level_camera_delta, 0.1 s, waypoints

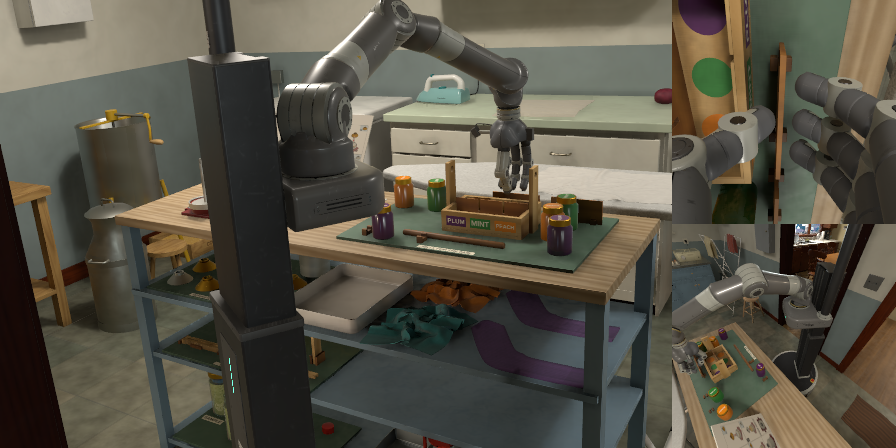R 419 548 1914, 2 100 3, 56 -4 83, 13, tips 0 -19 176, 30 17 178, 0 17 178, -30 17 178. Base. Camera 645, -2 31 95, 100 8 0

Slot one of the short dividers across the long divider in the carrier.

R500520500501500500495t500504500i500496500m500496500r500496500 B500500499
